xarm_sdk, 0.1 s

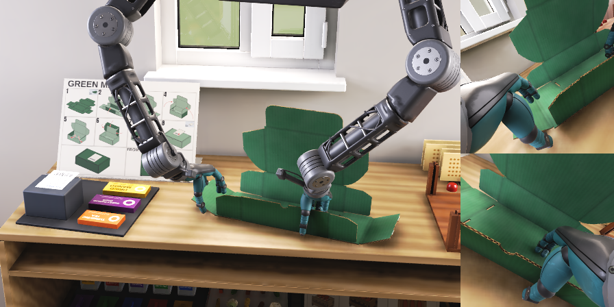R -73 -97 20, -4 12 -99, 100 -7 -5, 71, tips 15 4 124, 23 90 125, 6 89 124, -10 40 66. L -61 170 42, 21 -24 -95, -94 23 -26, 73, tips 15 -3 125, 24 -90 126, 6 -91 125, -10 -40 66. Base. Camera -1631 -410 867, 88 30 -38, 32 -95 1
right.set_servo_cartesian([-73.4, -96.9, 20.1, -177.0, -6.7, 85.9])
right.set_gripper_position(627)
right.move_thumb(14.6, 3.7, 124.2)
right.move_index(23.4, 90.5, 125.1)
right.move_middle(6.0, 88.6, 124.4)
right.move_ring(-10.1, 40.4, 66.1)
left.set_servo_cartesian([-61.3, 170.3, 42.2, -164.5, -10.2, -106.7])
left.set_gripper_position(644)
left.move_thumb(15.0, -2.8, 124.6)
left.move_index(23.7, -90.3, 125.6)
left.move_middle(6.1, -90.8, 125.4)
left.move_ring(-9.8, -40.3, 66.4)
base.move(0.0, 0.0, 0.0)

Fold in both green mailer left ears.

right.set_servo_cartesian([-73.8, -98.5, 12.1, -175.5, -6.8, 85.8])
right.set_gripper_position(666)
right.move_thumb(15.1, 3.2, 123.9)
right.move_index(23.4, 90.6, 125.0)
right.move_middle(6.0, 96.2, 127.4)
right.move_ring(-10.1, 40.3, 66.3)
left.set_servo_cartesian([-77.0, 142.3, 35.7, -164.7, -10.2, -106.5])
left.set_gripper_position(646)
left.move_thumb(14.8, -2.7, 124.7)
left.move_index(23.7, -90.5, 125.6)
left.move_middle(6.3, -90.9, 125.2)
left.move_ring(-9.7, -40.6, 65.9)
base.move(0.0, -0.2, 0.0)
